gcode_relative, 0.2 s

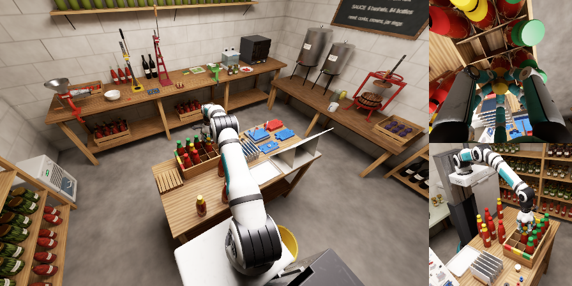R 748 -200 216, 0 0 -100, 30 -95 0, 31, tips 0 -24 145, 22 -7 146, 14 19 145, -14 19 146, -22 -7 146. Base. Camera 16 147 1010, 61 -33 -72, -47 -88 0

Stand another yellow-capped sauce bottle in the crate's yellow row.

G91 G1 X-0.2 Y-0.4 Z11.4 A0.0 B0.0 C0.0 S36.3
M100 (thumb) 0.0 -2.2 1.1
M100 (index) 0.9 -0.5 1.2
M100 (middle) 1.3 1.7 1.2
M100 (ring) -1.0 3.0 1.0
M100 (little) -1.9 -0.6 1.2
